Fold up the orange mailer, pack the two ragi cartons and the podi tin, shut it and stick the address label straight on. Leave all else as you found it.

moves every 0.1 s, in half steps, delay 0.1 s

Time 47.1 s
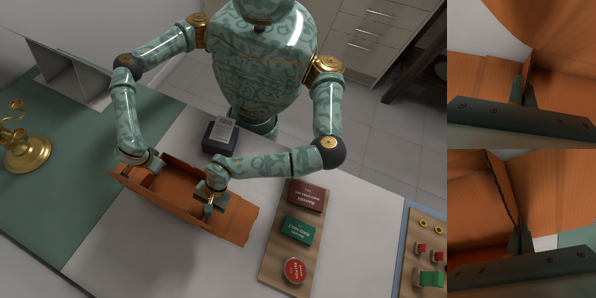C562 R443694333508599514411501546002e425633396 L489698290475584452411500546002e572632319

L499510503493500504500
L499510503
hold
hold
R500500500500500500500
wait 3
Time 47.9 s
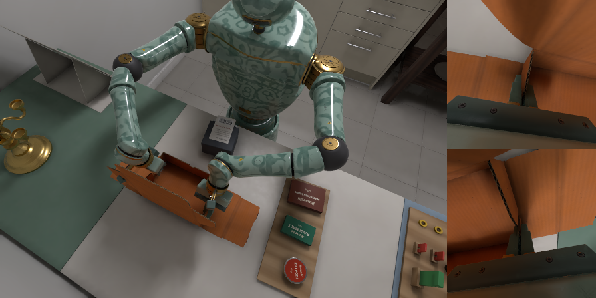C562 R443694333507599514411500546002e425633397 L489698290474583451411500546002e572632319

R500500500500500500523 L499510503498500501500
R498498501 L499510503500500500500
R498480501498502501500 L499508503502500499500
R497458503 L499508503504500499500
R491428505
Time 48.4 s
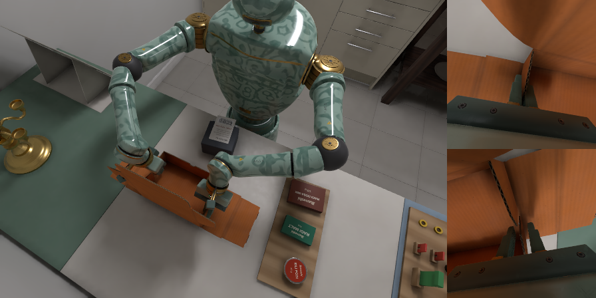C562 R442690333507599512412501547025e424630397 L489698290475583451411500546002e572632319

R478414509
R449434516493500492500
R420466526486500483489
R404494529481502479500
R402502529478502476490
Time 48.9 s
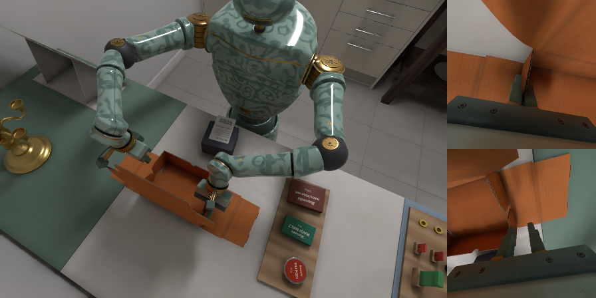C562 R430677337515599505412510546014e415627408 L488698290475584452411500546002e572632319

R404504529478502476500 L500508500503500501500
R404508529478502476495 L500508500504502505500
R410520527478502476500 L500508500504500507500
R420538526478500476500 L500508500504500507500
R441566519481500479500 L500508500504500507500
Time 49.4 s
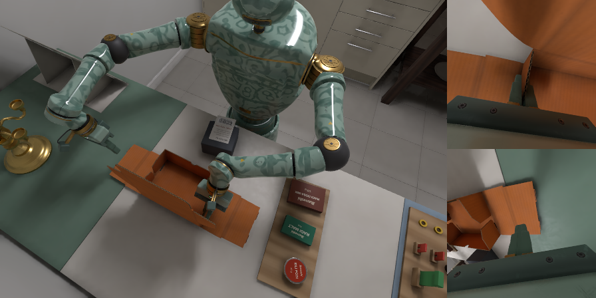C562 R403681345539591483419542541000e407636422 L488698290471584453411496546002e574632319

R467584508487502485500 L500508500504500507500
R490576501494502494500 L500508500504500505500
R505556496497500499500 L500508500503500503500
R520532489
R531516486e501502497
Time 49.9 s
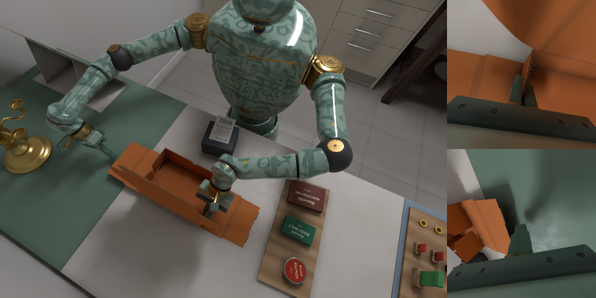C562 R400697346545586478423550539000e408646423 L489698290469583455412492546002e576633318

R531504486e499496498
R525494488e499494498
R524478488 L500508500499500496500
R524458488 L500510500498500492500
R534450483 L498510501497500490500
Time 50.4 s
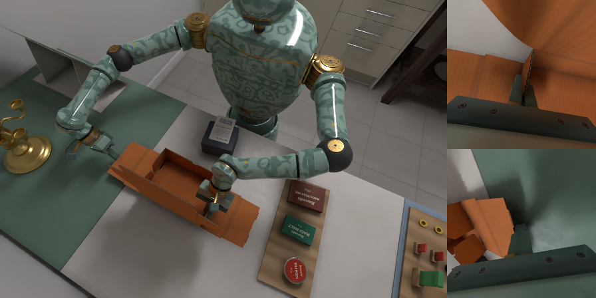C562 R406696343544587478423550539000e407644423 L489698290470584454411494546002e574632319

R543454476 L498510501497500490500
R557468469
R567478466
R560478470499500496500
R552472473498500492522 L497510503500502500500
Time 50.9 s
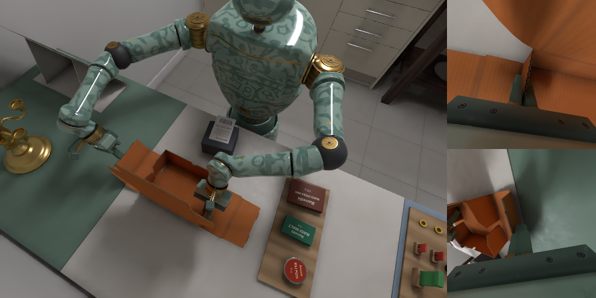C562 R418686337544587478422550539000e409640420 L489698290476584452411500545002e572632319

R541478478493500485500
R541486478489500478540
R550490473489500478538
R559488468493500483508
R556492472503500501500e512488473
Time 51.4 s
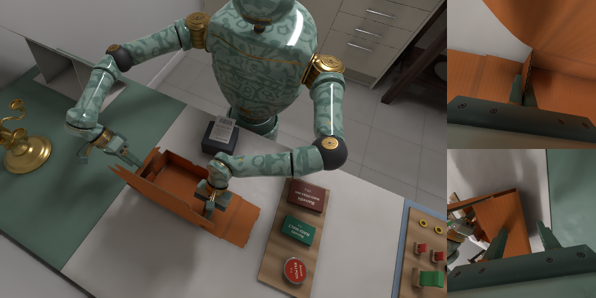C562 R431681330556578472431563535060e410643417 L489698290475584451411500545002e572632319

R547498477511500522491e518468463
R538510482515498533500
R532524483515500535508
R519528486510500530500
R506524487502500525506
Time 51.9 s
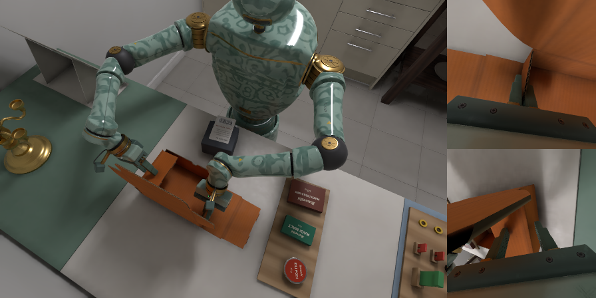C562 R442683325538590480419543540059e416636407 L489698290475584452411500546002e571632319

R499520490498500520500
R498522488496502520500
R494522487495502523500
R490520488491504526492
R486520490490504528500
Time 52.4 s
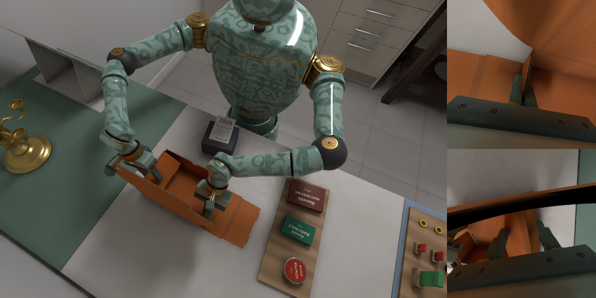C562 R442689321518595476412526540049e417635406 L489698290475584451411500546002e571632319

R486518490490504528493
R486516490491504524500
R489516491492504520494
R487516494493504519500
R487516494494504521494
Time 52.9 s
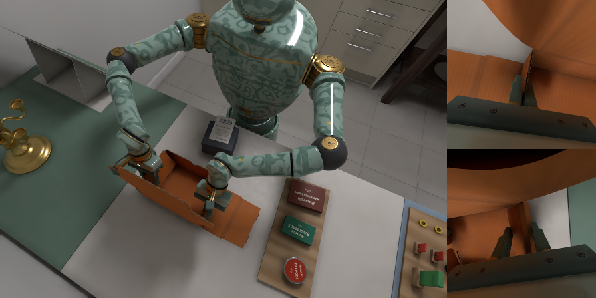C562 R439692319499595468410512542037e417634405 L488698290475584451411500546002e571632319

R485518492489506525500
R482522489485506526490
R477522493485504519500
R475520495489502512490e493506511
R479516498494502506475
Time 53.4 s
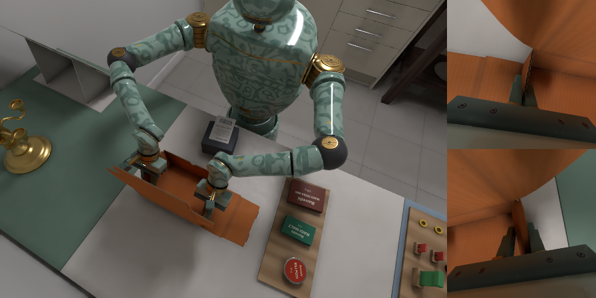C562 R436694318480588457410501544018e417634406 L488698290475584451411500546002e571632319

R485514499
hold
hold
hold
hold
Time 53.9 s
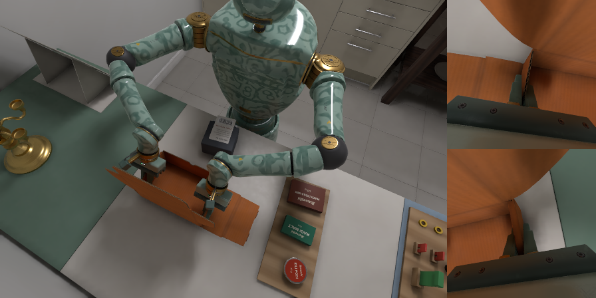C562 R435695318479588457410501544009e416634407 L489698290475584451411500546002e571632319

R492506496
R492504496
hold
R496504499500502500509
R497512499
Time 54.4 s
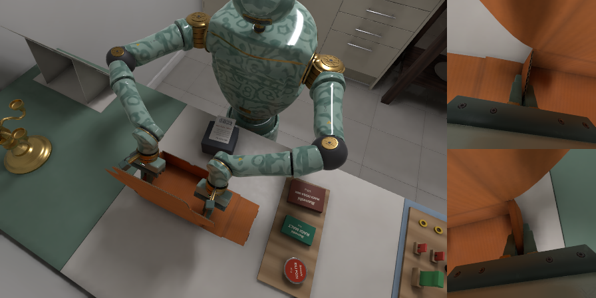C562 R434695317479588457410500544009e416634406 L488698290475584451411500546002e572632319

R497522499
R497530499
R497532499
R498534501
R497536499
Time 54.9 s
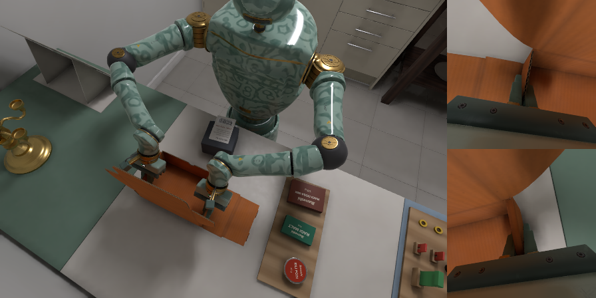C562 R434697317479588457410500544010e417636406 L488698290475583451411500546002e571632319

R497534499
hold
hold
hold
hold
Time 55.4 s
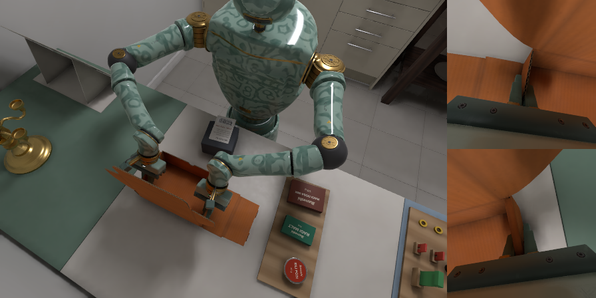C562 R434698318479588458410500544010e417636406 L488698290475583451411500546002e571632319

hold
R497528497496500501490
R497516497
R495500497
R495490497
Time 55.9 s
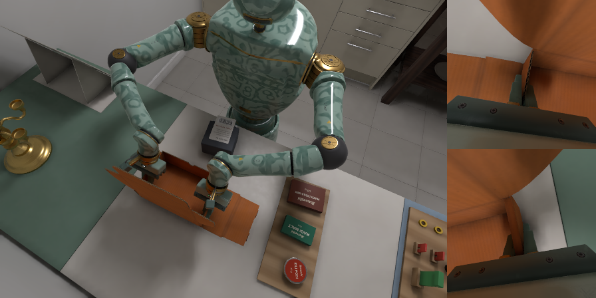C562 R434698318479588458410500544009e417636406 L488698290475583451411500546002e572632319

R497482497
R497484499
hold
hold
R499496498495502497509
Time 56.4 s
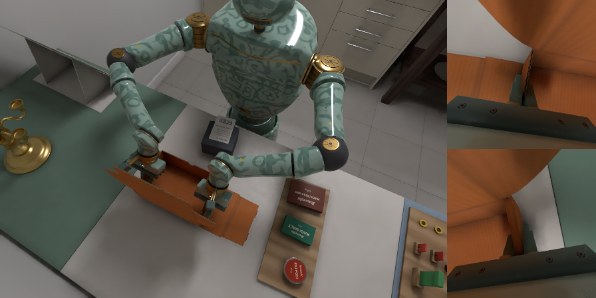C562 R434696318478588459410498544009e417635406 L488698290473583452411498546002e572632319

R501504497
R502516499
R502522499
R502522499
R503528501
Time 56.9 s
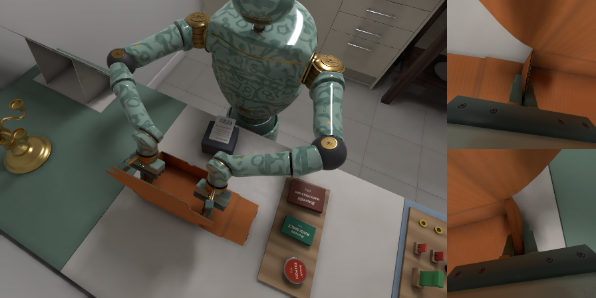C562 R434697317479588457411501545010e416636406 L488698290475583451411500546002e571632319

R503534501
R503534501
hold
hold
hold
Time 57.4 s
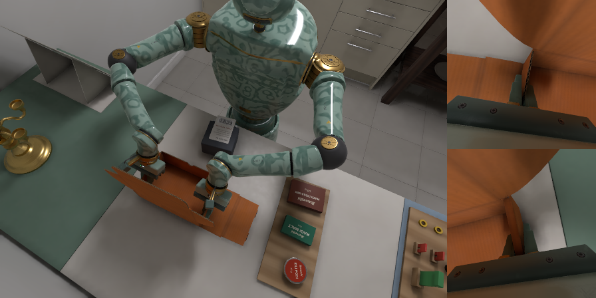C562 R434698317480588458411501545010e417637406 L488698290474583451411500546002e571632319

R498514501497500503490
R494500502
R494490502
R496482501
R496484499
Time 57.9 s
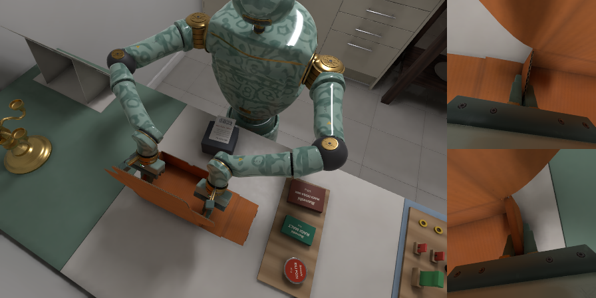C562 R434696318478589459410499545009e417636406 L488698290473583452412498547002e572632319

R497490499
hold
R498496501493500498508
R501504497
R503512497e498504501
R504520499
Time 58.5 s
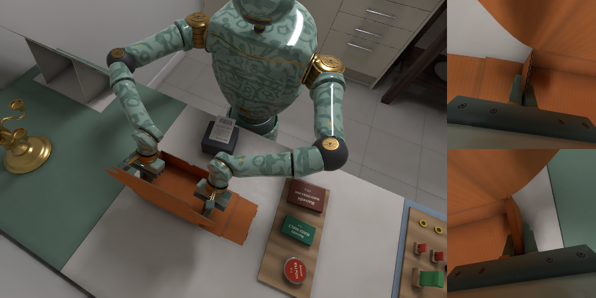C562 R433697317479588457410500544010e416636406 L488698290474583451412499547002e572632319

R504522499
R504530499
R504538499
R502540499
hold
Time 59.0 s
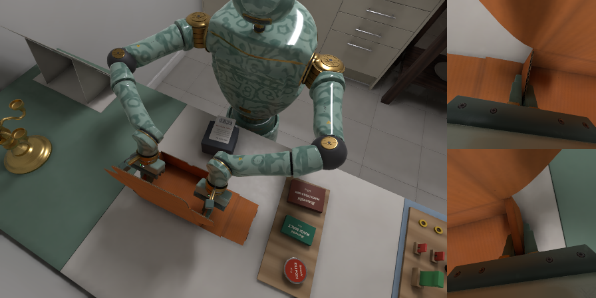C562 R434698317479588457410501544010e417636406 L488698290474583451412500547002e571632319

hold
hold
R501522497497498503500
R500506500497494503510
R499498498496494501503 L501510497500498500500
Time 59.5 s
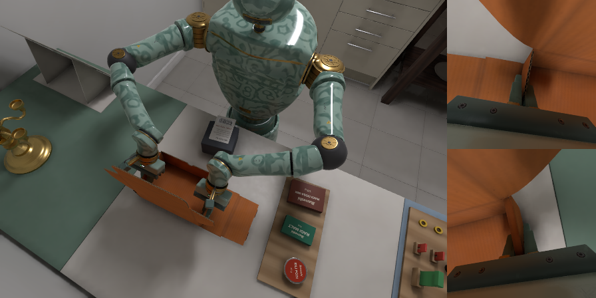C562 R434698318480589458410500544010e416636406 L488698290474583451412500547002e572632319

R497494499 L501508497496498501500
R497494499 L501508496494500502500
L501508496491500505500
L499508496487500506500
R500500500501500502495 L499508496487498506500
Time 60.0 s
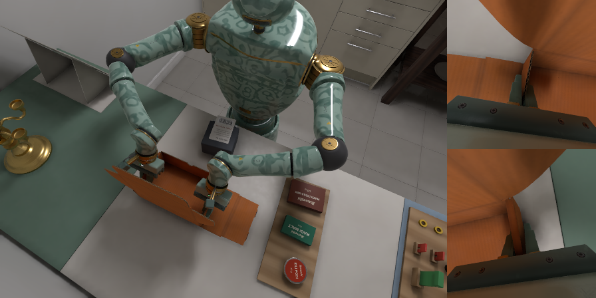C562 R433696317480588456409501542013e416636407 L488698290473582450412500547002e572632319

R500504500
R500510500500500500500 L499510496489500504500
R498518501
R498526501
R499532503 L499508496
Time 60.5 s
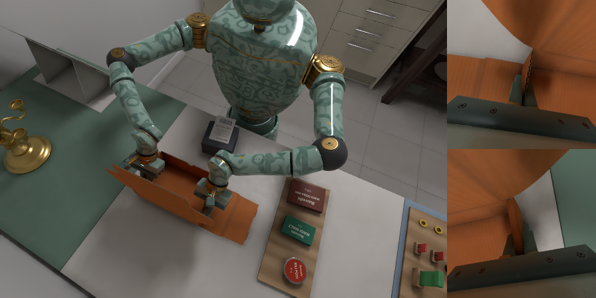C562 R433697317480588456409500542010e416636407 L488698290473581448411500546002e572632319

R499536503
R499536503
hold
hold
R498524501498500501500 L499508496491500505520
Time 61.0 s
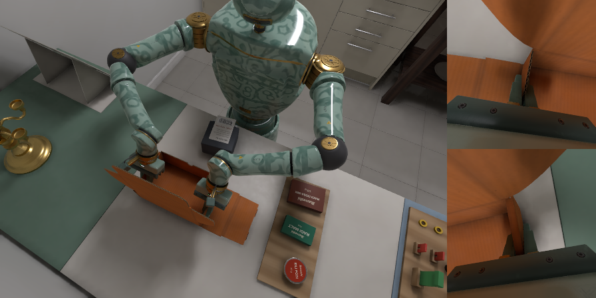C562 R433698318480588457409500542010e416636406 L488698290473581448411500546002e572632319

R497514499500500500500 L499504498
L505488509
R495512497 L514470523
L518456530
L518450530e518458503
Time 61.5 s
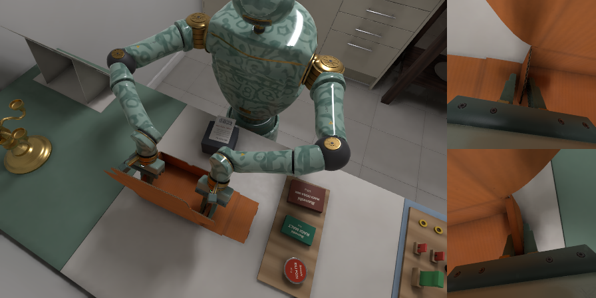C562 R434698318481589458409501541009e416636407 L490694294472579446411500546022e575629319

L525440538497500499500
L536430541500500500500
L550444520511502501500
L560468491522502503495
L562486472531504505500
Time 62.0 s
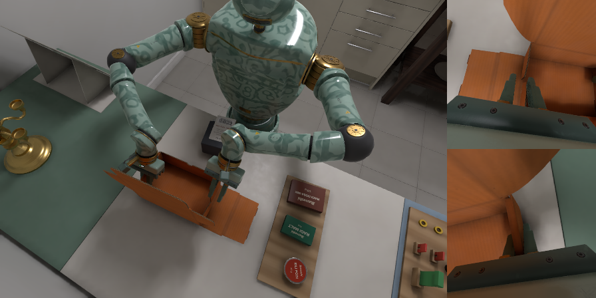C562 R434698318481589458409500542009e416636406 L499679301470581449412497547020e588619319

L560494464533504506494
L557498463536504507500
L557500463536506507497
L557500463536506507500
L558500465535506505493
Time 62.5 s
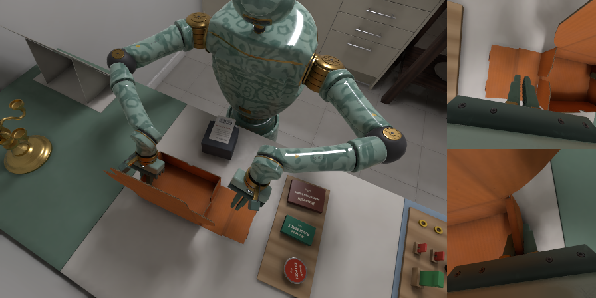C562 R434698318481589458409500542009e416636407 L516678292463590477415477547007e608625321

R496512499496502499500 L558502465535506505500
R496510499494502496500 L556510465536506507500
R496510499494502494500 L547528468536504507500
R496510499494500496500 L538546473533504506500
R497510497494500496500 L524566484527504504500
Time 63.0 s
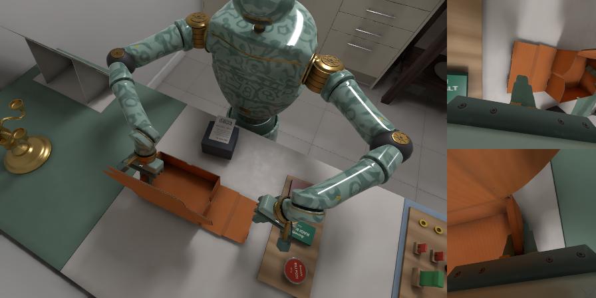C562 R433698318484589457409505542009e415637408 L530681283456589508419457540000e612632322

R497508497494500496500 L513576489520504504500
L503570497511502503500
L492554502
R497508499 L480532509e486506496
L471516514
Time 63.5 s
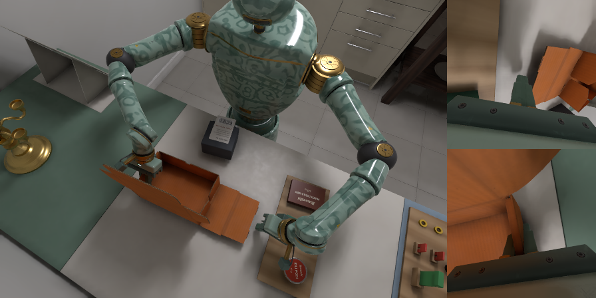C562 R433698318487589455409508542009e414637409 L532698282454586521421450536000e608640320

L469504514
L473496513
R497510499499502504500 L476476512
R499512498501502508500 L475458512
R501512497501500510500 L466452517
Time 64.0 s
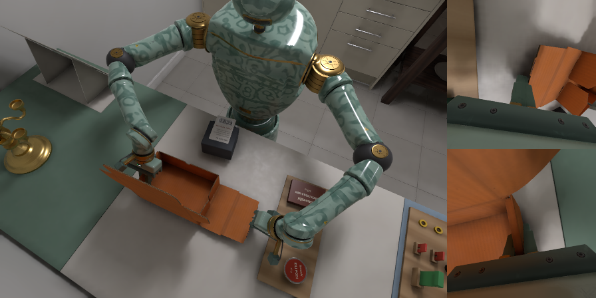C562 R433698318485589456410505542010e415637408 L525696285454587520421450536000e605638320

R501514497501500508500 L456456520
L443470526
L432480530
L438480528
R501514497496500501500 L445474526504500505522
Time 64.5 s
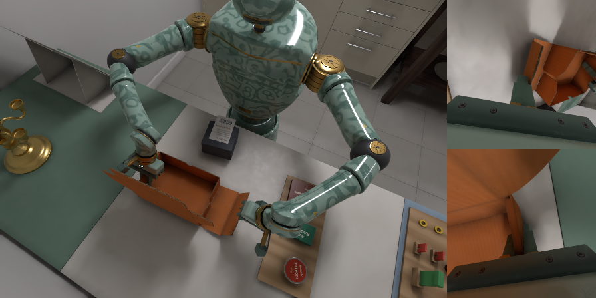C562 R433698318481589458409500542009e416636407 L513687291454587520421450536000e597634318

L459478522509500514500
L458486520511500522540
L449490525511500522538e489514497
L438490528507500517511e474506498
L441492527499502498500
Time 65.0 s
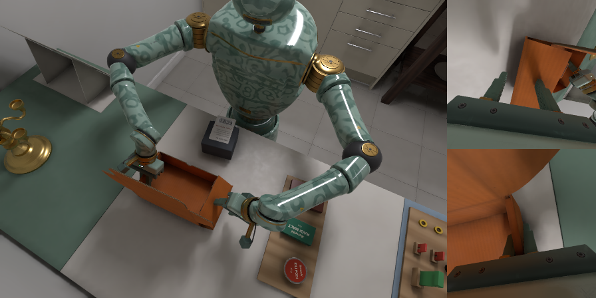C562 R433698318481589458409500542009e416636407 L498682297442577526430436532053e593636318

L452498522489502478500
L461512517483500466500
L466524513483498466506
L477526505483500474500
L487524498482500483500
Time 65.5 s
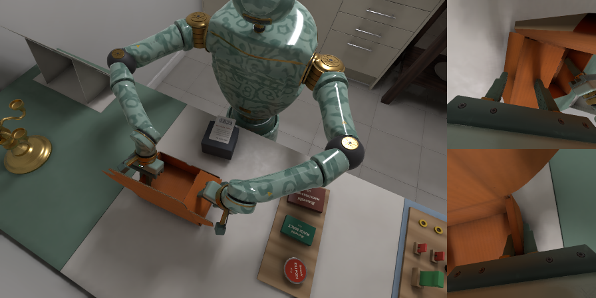C562 R433698318481589458409500542009e416636407 L488684302460590517418457537059e576628319

L493522492481500487500
L493522490482498489496
L494520487478498490500
L497518484474498491494
L499518484472498492500
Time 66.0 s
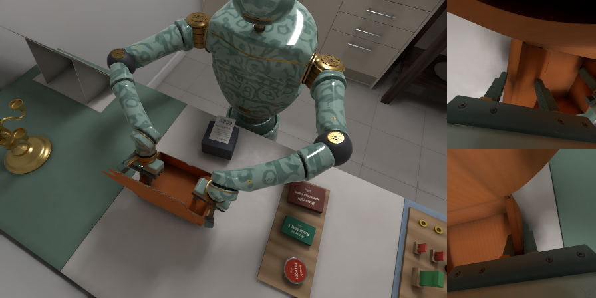C562 R433698318481589458409500542009e416636407 L486689300470595500414473543049e571626320

L499518484472496492493
L501518483475496493500
L501516485479496492494e485484507
L502516487480496492500e482484508
L500514487481494493494
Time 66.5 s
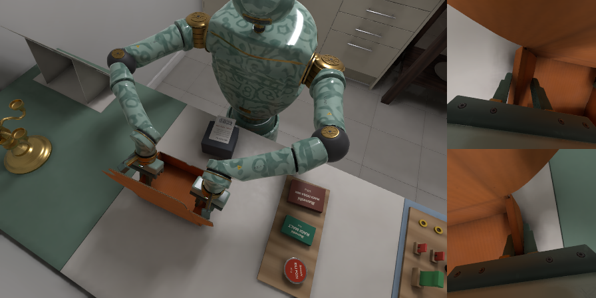C562 R433698318481589458409500542009e416636407 L486693296477595478411488545037e567622321

L501516483475494495500
L502518479471494495492
L506516479475496500500
L515516476484498501490
L518516477492498501490
